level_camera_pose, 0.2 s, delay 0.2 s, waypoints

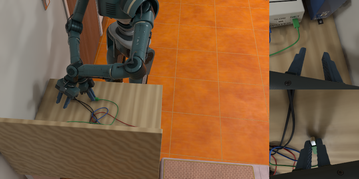R -264 1322 1039, 33 91 -24, 11 22 97, 12. L -395 1204 913, -42 85 -31, -81 -20 55, 36. Base. Camera 2162, -2 77 64, 100 2 0
R434830510533591476511522597012 L401801478458585469419480555036 B500500500

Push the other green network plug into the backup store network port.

R434819510532591475512522597000
